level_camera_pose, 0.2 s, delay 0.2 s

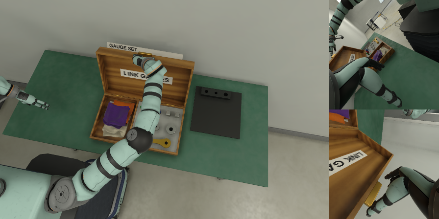R -106 778 574, 16 59 79, -98 0 20, 59, tips 12 -10 103, 13 85 105, 5 37 62. L -659 924 379, 0 100 0, -98 0 20, 81, tips 13 11 103, 18 -88 105, 3 -90 105. Base. Camera 1107, 0 93 36, 100 0 0
R474694394516559579402500520059t500500500i500500500m500500500 L335731345500600500402500520081t500500500i500500500m500500500 B500500500

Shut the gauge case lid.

R475697398516559579402500520059i500503499m500500501 Li500498500
